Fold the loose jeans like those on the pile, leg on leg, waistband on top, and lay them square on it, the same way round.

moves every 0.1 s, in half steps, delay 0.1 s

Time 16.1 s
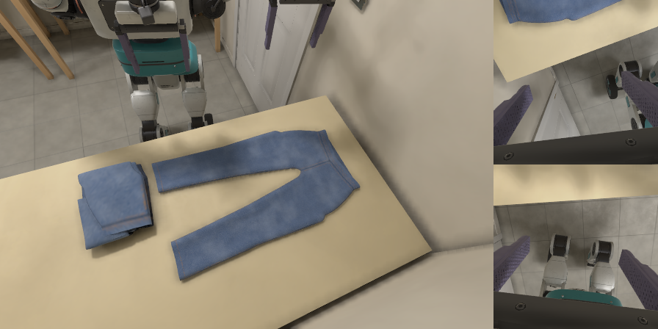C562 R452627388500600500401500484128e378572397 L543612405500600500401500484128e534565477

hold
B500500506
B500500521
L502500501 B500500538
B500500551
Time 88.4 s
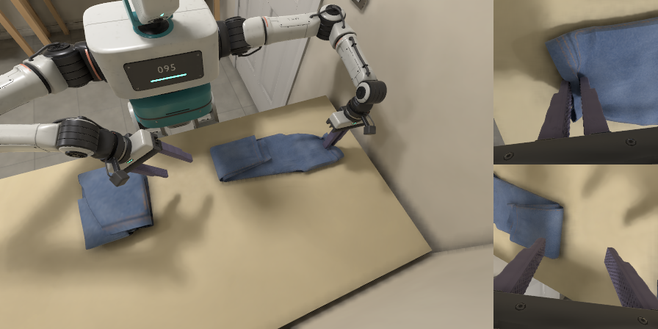C562 R465658326553582521422557474085e354607315 L594684366493600496406492467014e580614441

L496510500
L496510500502500501494
L496510500500498500494
L497510501500500500494
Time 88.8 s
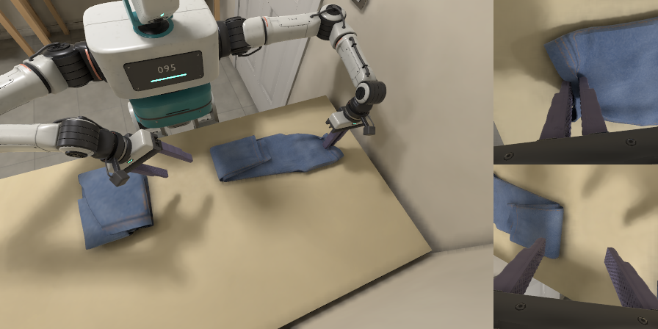C562 R465658326553582521422557474085e354607315 L593684365493600497406493466011e580614441

hold
hold
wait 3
R497500498 L493502501
R491498495 L489492499503500499500
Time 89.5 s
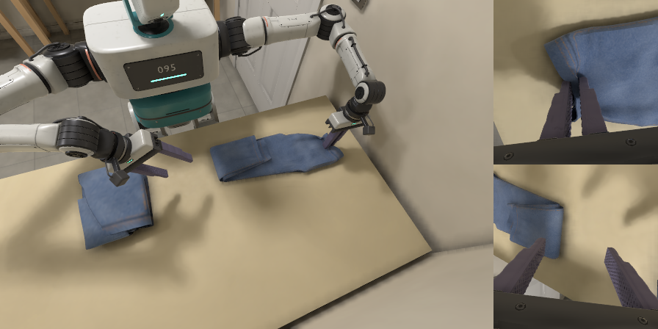C562 R465658326553582521422557474085e354607315 L593683365493600497406493466011e580614441

R487496495 L488482498502500497500
R483496493 L486474497502500497500
R479496493499500502500 L483470493501500498500
R477496492 L482468492502500497500
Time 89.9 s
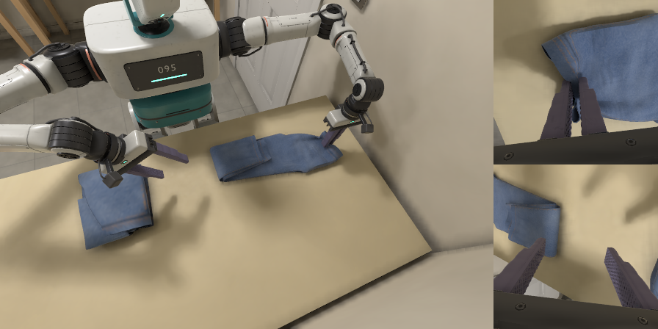C562 R461657324553582520422557474085e351608317 L590678365496600498406495466010e580612440

R475494491 L481466494502500497500
R471494491501500503500 L479464493502500497500
R469494490 L477462492502500497500
R468494487499500502500 L475460491503502495500
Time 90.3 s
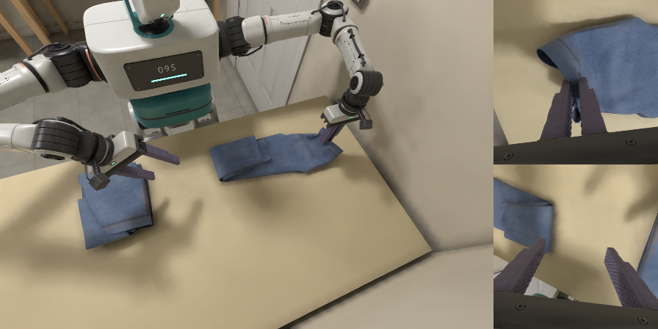C562 R456656323552583520421556474085e347609319 L586672363499600499406499466010e580610439

R466494488499500502500 L469456490503502495500e500484484
R466494488499500502500 L467454489502500497500e498480483
R464494487498500503500 L464454487502500497500e496472482
R464492487 L462450486503500495500
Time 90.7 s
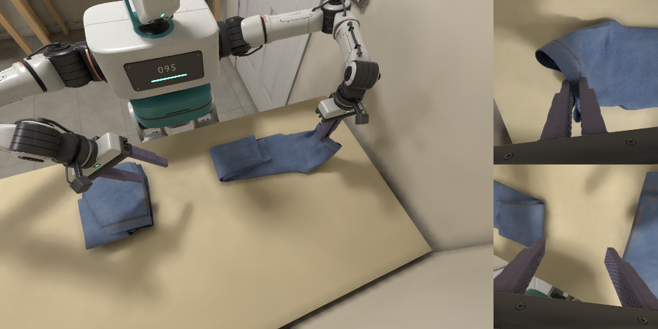C562 R447654319551584519420554474085e341610324 L578660360503600501406503467010e579603434

R463492488 L459452486503500495500
R461494487501500503500 L458456485502500497500
R464494487500500504500 L458460485502500497500
R466492488 L460464485503500495500
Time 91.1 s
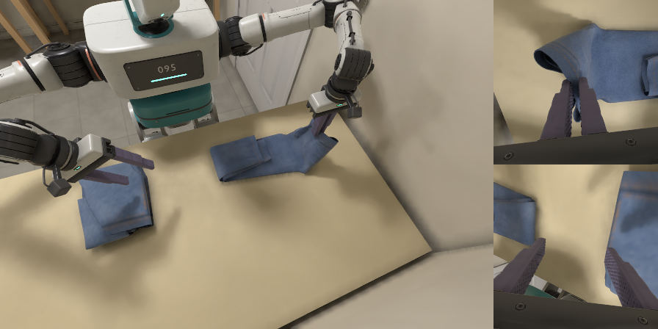C562 R439652316549585519419553474085e337612328 L569651357507600503406508467010e577595428

R466492488499500502500 L462468486501500494500
R466494488 L461472487500500496500
R470494488499500502500 L463476488502502497500
R472494489498500503500 L464478487502502497500
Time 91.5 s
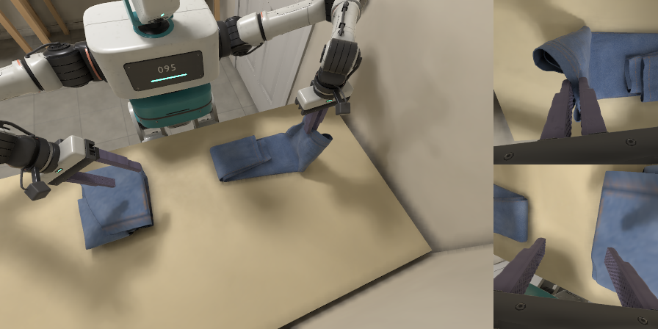C562 R433651314549585519419552473085e334613330 L562645355511599504406512467010e575589424

R474494490 L465478485502500497500
R477496492 L466480488e487480474
R479496493 L469484490501500498500e489484478
R482496495499500502500 L472488489500500496500e487482479
